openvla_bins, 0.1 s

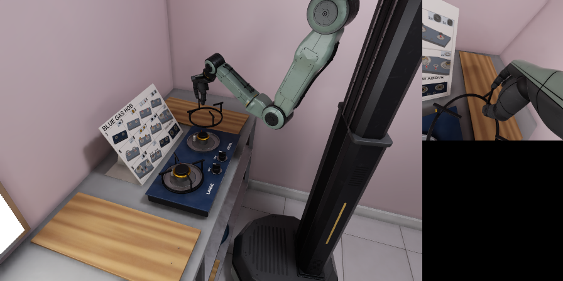R -55 -212 1385, -2 79 62, -41 -57 71, 30, tips 19 23 149, 21 91 150, 8 54 76, -13 52 67. Base. Camera 865, 1 -80 -61

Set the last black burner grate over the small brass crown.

127 134 110 129 127 127 33 128 128 128 128 128 128 128 128 128 128 128 128 128 128 128
